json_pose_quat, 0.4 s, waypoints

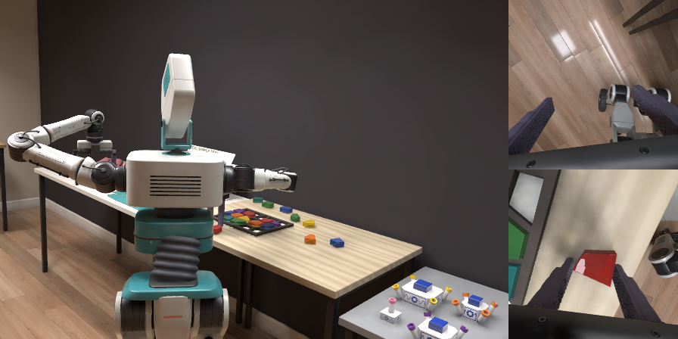R 351 -179 27, -1 0 -100, -74 68 0, 62. L 320 320 227, 0 0 -100, 24 -97 0, 128. Base. Camera -1549 9 656, 97 -18 -19, -17 -98 5
{"right": {"position": [0.351, -0.179, 0.027], "rotation": [0.003, 0.403, -0.915, 0.000], "gripper": 0.062}, "left": {"position": [0.320, 0.320, 0.227], "rotation": [0.001, 0.993, 0.122, 0.002], "gripper": 0.128}, "base": [0.000, 0.000, 0.000]}

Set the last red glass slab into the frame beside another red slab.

{"right": {"position": [0.354, -0.185, 0.064], "rotation": [0.003, 0.391, -0.920, 0.001], "gripper": 0.054}}
